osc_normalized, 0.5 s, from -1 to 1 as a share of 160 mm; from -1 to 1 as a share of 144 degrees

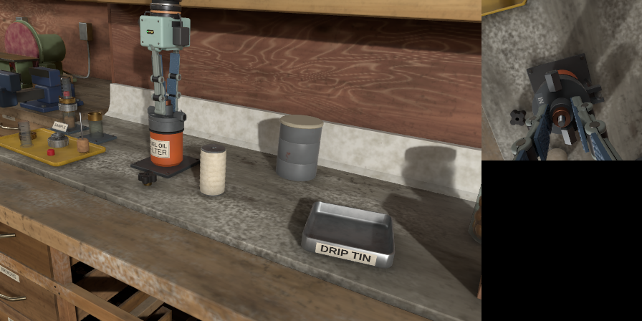R 558 347 148, -1 0 -100, 90 43 -1, 28. Base. Camera 197 -452 342, 55 76 -35, 82 -57 6

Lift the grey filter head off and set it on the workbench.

[-0.001, 0.002, 0.446, 0.000, 0.000, 0.000, 1.00, 0.000, 0.000, 0.000]
